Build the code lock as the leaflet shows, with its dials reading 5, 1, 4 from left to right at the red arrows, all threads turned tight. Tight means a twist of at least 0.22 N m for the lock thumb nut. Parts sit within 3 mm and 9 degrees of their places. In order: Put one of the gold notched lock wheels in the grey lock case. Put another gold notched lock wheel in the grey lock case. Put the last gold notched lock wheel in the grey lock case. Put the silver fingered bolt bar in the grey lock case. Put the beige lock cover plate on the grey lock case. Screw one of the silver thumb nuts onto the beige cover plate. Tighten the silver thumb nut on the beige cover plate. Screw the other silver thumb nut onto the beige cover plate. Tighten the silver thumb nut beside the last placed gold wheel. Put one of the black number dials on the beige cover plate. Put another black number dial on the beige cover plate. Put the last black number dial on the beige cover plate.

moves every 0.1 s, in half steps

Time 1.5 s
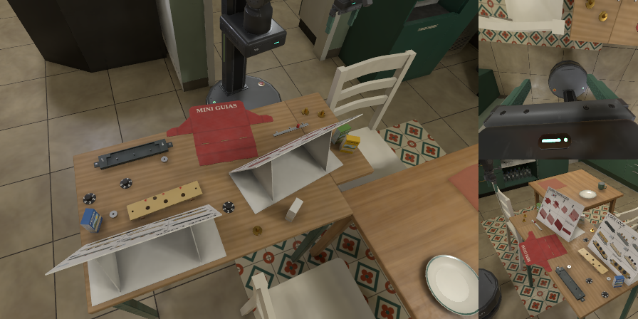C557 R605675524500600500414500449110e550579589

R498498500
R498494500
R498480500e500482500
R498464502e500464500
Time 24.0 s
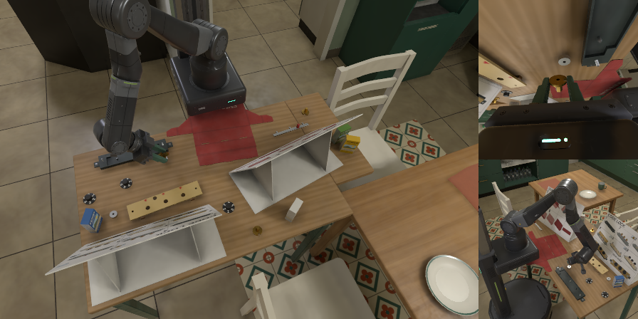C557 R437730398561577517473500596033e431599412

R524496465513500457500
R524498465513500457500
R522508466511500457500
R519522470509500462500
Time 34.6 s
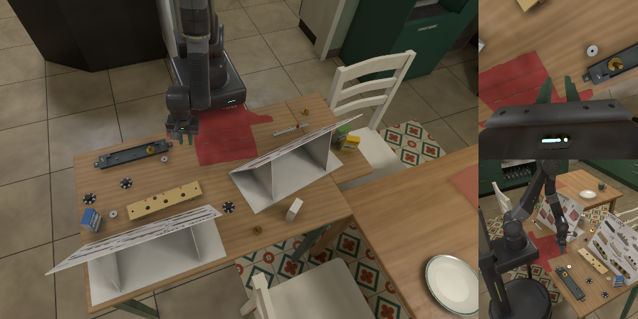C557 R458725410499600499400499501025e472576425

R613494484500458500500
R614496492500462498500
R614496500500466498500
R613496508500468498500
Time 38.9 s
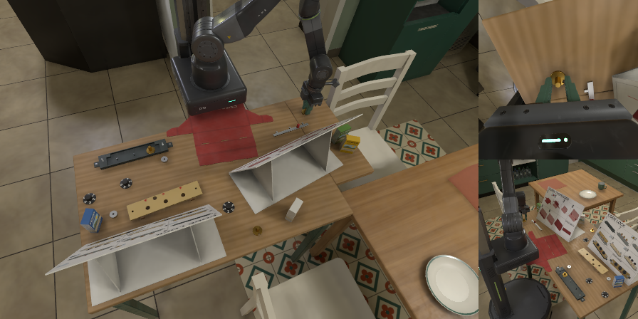C557 R580740470499600499525500403025e555594487

hold
R498500500500500498476
hold
hold
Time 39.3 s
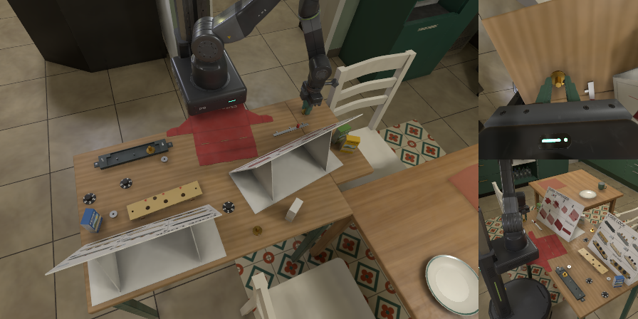C557 R580741470500600499525499403016e555594487

hold
R498496500
R498488500
R498478500
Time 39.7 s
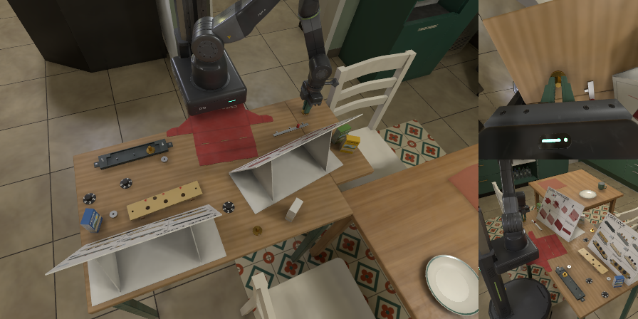C557 R580740471500600499525499403012e554593487

R500468500
R500462500
R498468498
R498476498
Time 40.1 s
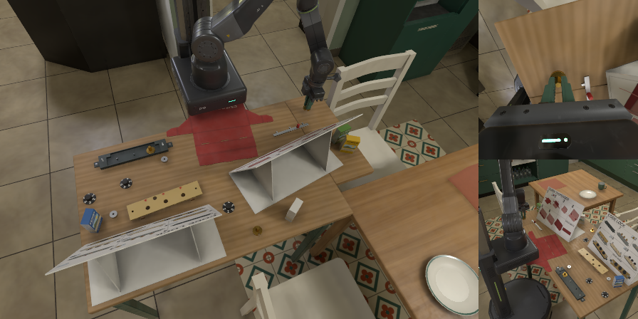C557 R580733471500600499525499403012e549588487

hold
R500494500
hold
hold
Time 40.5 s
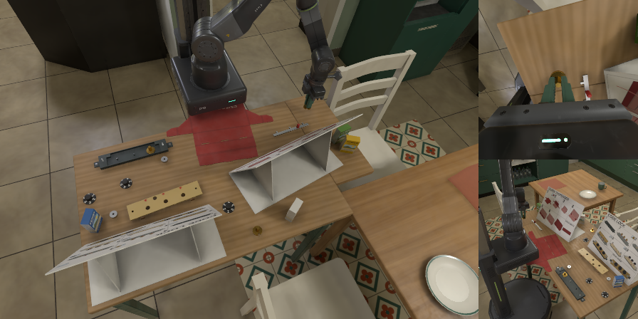C557 R580731470500600499525499403012e548587487

R483496495502506500500
R463490486502514500500
R437484477502524500500
R415482470500534500500
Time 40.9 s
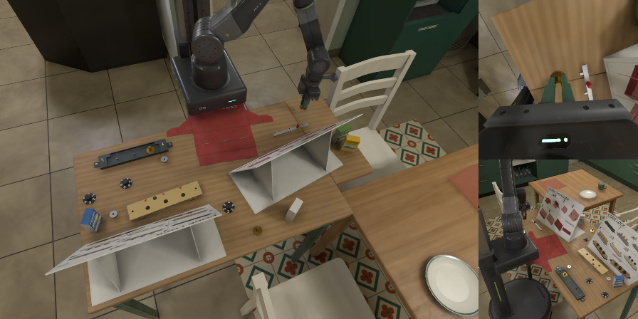C557 R573730468500600500515500401011e545584484

R402484465500538500500
R397486459500542500500
R402486452500546502500
R413486442498548502500
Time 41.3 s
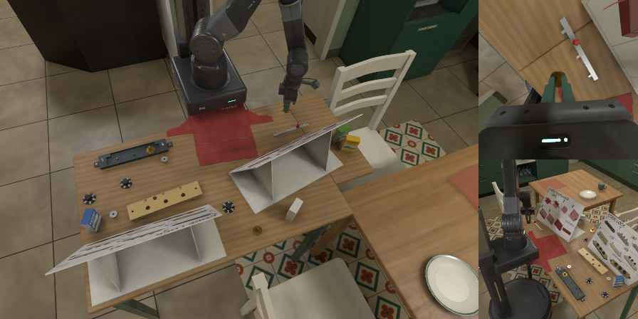C557 R552727459500600501484501401011e537578477

R429488423498548500500
R441488409500550500500
R440488405500546500500
R434488406498542502500
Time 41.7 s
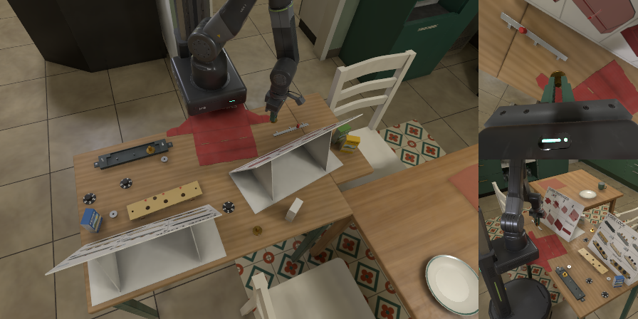C557 R538724442500600501450501413011e529576463

R428490413498538502500
R422490418498534500500
R415492424498532500500
R410492431498530500500
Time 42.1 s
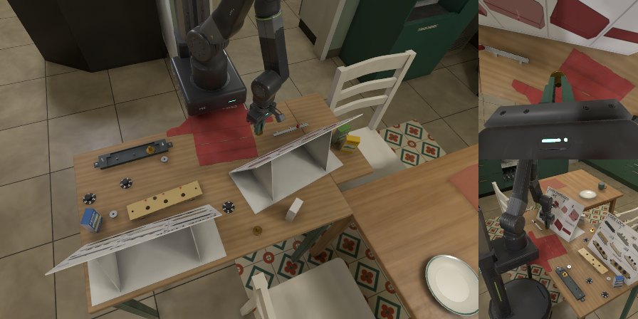C557 R524722426500600501431501427011e518574448

R404494440498528502500
R399494447498528502500
R396496454498528502500
R393498460500528500500
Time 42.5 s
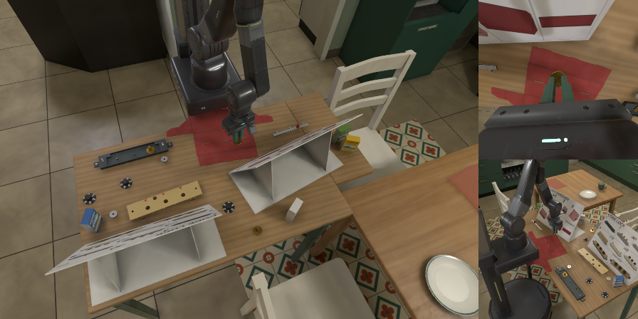C557 R500721413500600500416500446011e504574438

R391500471500528500500
R391502479498528502500
R388504487498528502500
R387504496500530502500
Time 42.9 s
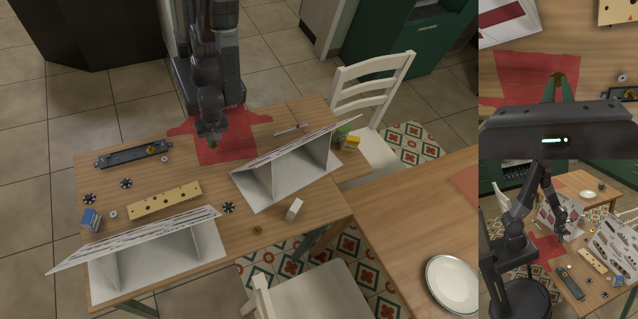C557 R477722409501600500406501465011e488574430

R387504506500532502500
R389506514500534502500
R390506522498538502500
R392508530498544502500
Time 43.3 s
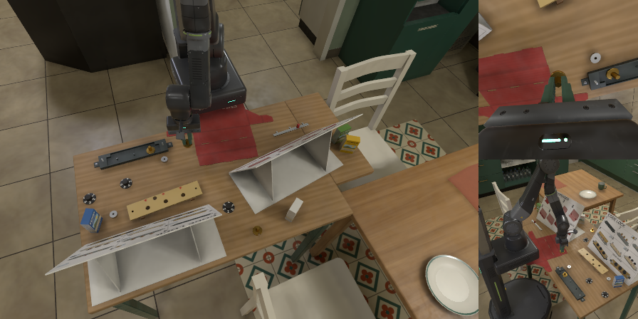C557 R453723411501600500400501491011e470575427

R395508535500548502500
R396508533500552502500
R396508506500550502500
R395508478500544502500
